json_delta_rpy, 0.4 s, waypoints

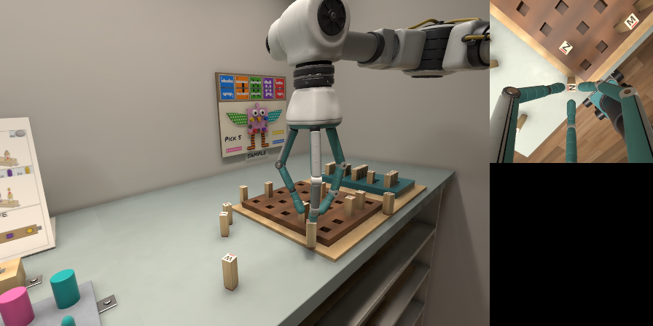R 434 5 81, 0 -1 -100, -96 -27 0, 25, tips 0 -19 200, 17 9 199, -16 9 199. Base. Camera 183 303 258, 81 -53 -23, -56 -83 -5

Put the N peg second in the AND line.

{"arm": {"position": {"x": -0.6, "y": 0.5, "z": -27.4}, "rotation": {"roll": 0.1, "pitch": 0.1, "yaw": 0.1}, "grip": 0.14, "thumb": {"thumb_x": 0.0, "thumb_y": 0.1, "thumb_z": 0.0}, "index": {"index_x": -0.2, "index_y": -0.5, "index_z": -0.1}, "middle": {"middle_x": 0.0, "middle_y": 0.2, "middle_z": -0.1}}, "base": {"forward": 0.1, "left": 0.2, "turn_left": 0.0}}
